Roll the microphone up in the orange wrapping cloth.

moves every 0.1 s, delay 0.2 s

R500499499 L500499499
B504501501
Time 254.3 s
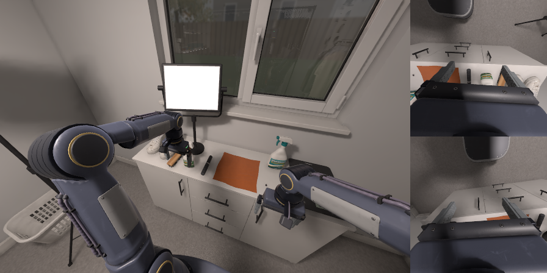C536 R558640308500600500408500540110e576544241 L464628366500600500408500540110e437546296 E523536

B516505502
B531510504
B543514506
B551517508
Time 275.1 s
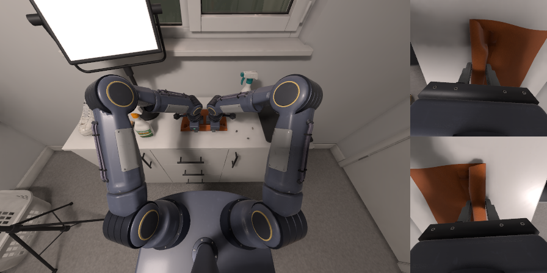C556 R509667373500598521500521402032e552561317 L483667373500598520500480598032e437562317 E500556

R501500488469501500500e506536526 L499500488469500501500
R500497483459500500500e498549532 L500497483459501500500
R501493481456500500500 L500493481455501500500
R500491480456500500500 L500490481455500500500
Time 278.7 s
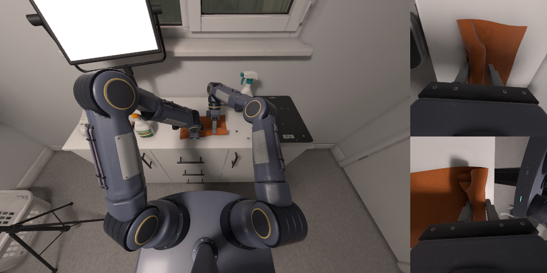C556 R508663363499577436499436423041e544594334 L483665364501591540501460591031e445551307 E500556

R501500499
R500501499504500500500 L500499500496500500500
R500504499515501500500 L499500499485500500500
R500505500526500500500 L499500498474500500500
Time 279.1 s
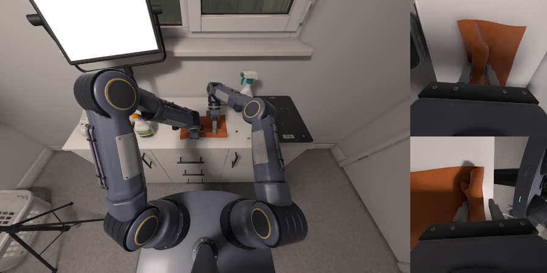C556 R509663363499578437500437422047e545593334 L483665365500592538501462592031e444552308 E500556

R500503501534500500500e525445474 L500500497466500500500
R500502502539500499500 L501499496461500499500
R501500503540500500500 L502499495460500499500
R500499502540500500480 L501497495460500499500
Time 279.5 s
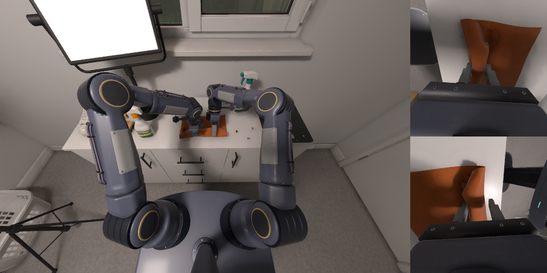C556 R509666363500598478499478402046e554571324 L482665364499600494500506600031e436565320 E500556

R500499501537500500500 L501496496463500500500
R499498501534500500500 L500494497466500500515
R498498499523499501500 L500495497477500500500
L499498498489500500500
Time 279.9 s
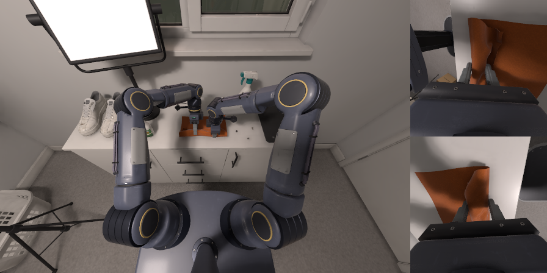C556 R509666365501596527499527404047e547553309 L483664363500585448501552585031e444589333 E500556

L500499498
hold
hold
hold
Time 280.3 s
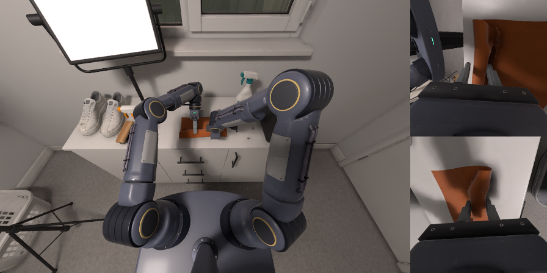C556 R509665364500592540500540408033e543550306 L483663363500576435501565576046e447594335 E500556

R500499499494501500500 L500501500508500501500
R500500499482501500500 L500504500519500501500
R501500498471500500500 L499504501529500500500
R500500497465500501500 L499504502535500500500e474446473
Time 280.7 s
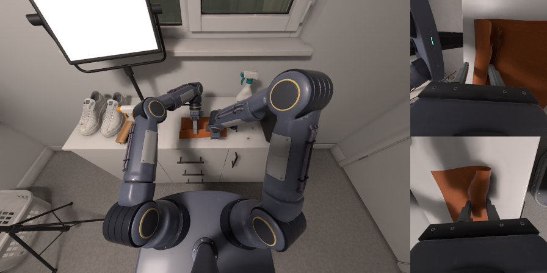C556 R509665365501594534499534406033e548553309 L483664363500581442500558581046e444587333 E500556

R499499496460500501500 L499501502540500500500e479445467
R499498495460500501500 L500500502540500500500
R499497496460500501500 L501499502540500500480
R500495497464500501500 L501498501536501500500
